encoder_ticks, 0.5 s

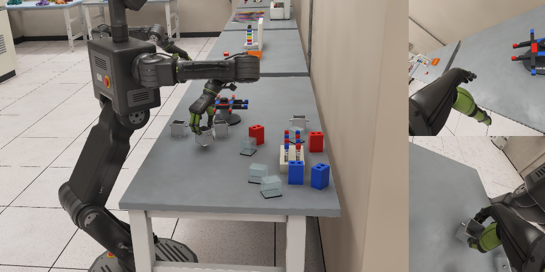R joints 93 45 -111 124 116 -88 -115, 246 -190 933, 0 -1 -100, -99 -15 0, 40, tips 16 19 124, 23 75 126, 7 74 125, -10 40 60, -21 40 54. L joints 98 76 -91 132 65 -73 60, 422 275 1048, 0 0 -100, -100 0 0, 96, tips 15 12 123, 21 -106 124, 4 -106 125, -13 -107 122, -28 -104 102. Torso joints 452. Base. Camera -639 -1641 1606, 48 79 -38, 84 -54 -5
3110,2562,783,3460,3368,1051,744,40,16,19,124,23,75,126,7,74,125,-10,40,60,-21,40,54,3166,2910,1009,3549,2782,1212,2732,96,15,12,123,21,-106,124,4,-106,125,-13,-107,122,-28,-104,102,452,0,0,2048

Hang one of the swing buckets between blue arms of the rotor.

3199,2421,857,3292,3559,1051,910,26,17,41,119,22,64,124,6,60,121,-10,41,56,-21,41,52,3166,2910,1008,3548,2781,1213,2732,96,15,12,123,21,-106,124,4,-106,125,-13,-107,122,-28,-104,102,452,0,0,2048
